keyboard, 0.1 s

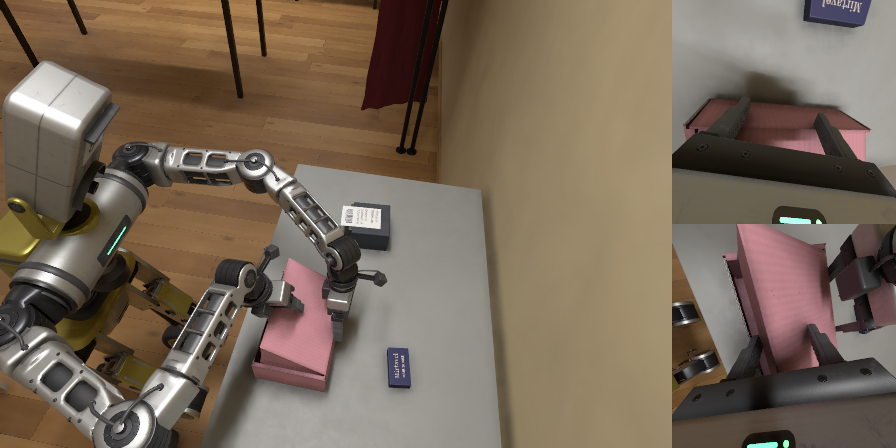R -88 845 454, 37 91 19, 92 -34 -18, 64. L 46 906 455, 4 97 -26, -22 -24 -95, 90. Base. Camera 977, 3 77 64, 100 -3 0

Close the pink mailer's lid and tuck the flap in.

R> a1 f2 x1
